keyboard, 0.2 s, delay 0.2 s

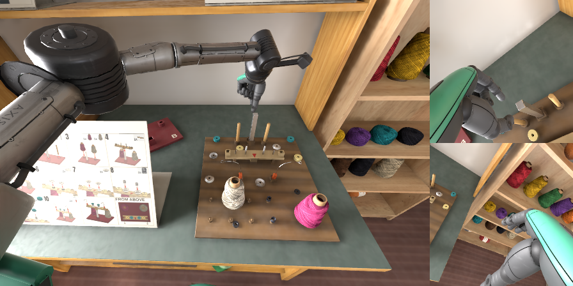R 428 73 139, 0 100 0, 21 0 98, 96, tips 15 -12 123, 21 106 124, 4 106 125, -13 107 122, -28 104 102. L 121 312 505, -1 100 -1, -2 -1 -100, 16, tips 15 -24 124, 16 -66 124, 6 -43 74, -10 -40 65, -22 -39 59. Base. Head 12 39. Camera 508, -1 70 72, 100 2 0

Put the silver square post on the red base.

L> d1 f2 z2 thumb -1 3 1 index -1 -3 0
